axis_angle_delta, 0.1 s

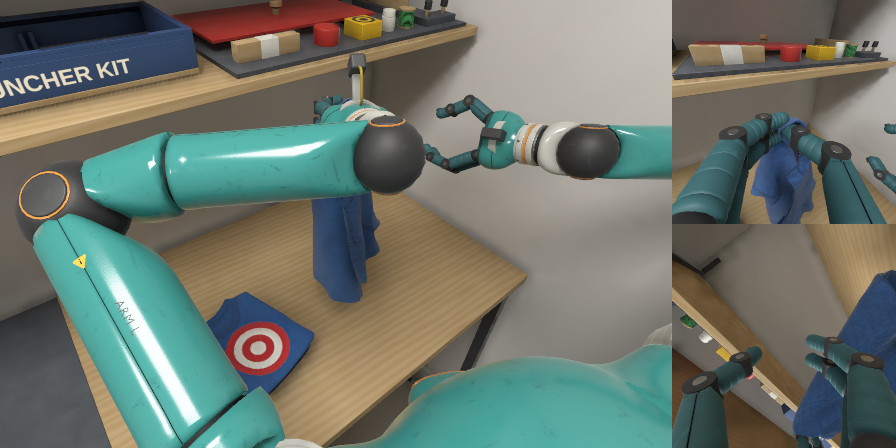R 520 -143 410, 87 42 -26, -44 39 -81, 48, tips 0 -33 145, 12 32 147, -12 32 147. L 499 46 482, 96 -12 -24, -12 -99 0, 0, tips 0 4 146, 12 -2 146, -12 -6 147. Base. Camera -33 230 738, 72 -25 -65, -30 -95 3

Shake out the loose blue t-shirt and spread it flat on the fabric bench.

right position: -0.5 -0.2 -1.5; rotation: -0.68 -0.50 0.54 9.2; gripper: 4.8; thumb: 0.0 0.0 0.0; index: 0.0 0.0 0.0; middle: 0.0 0.0 0.0
left position: -0.1 0.0 0.2; rotation: -0.56 -0.50 0.66 0.1; thumb: 0.0 -3.2 -2.2; index: 0.0 2.2 -1.3; middle: 0.0 2.5 -1.4
base: 0.0 0.0 0.0
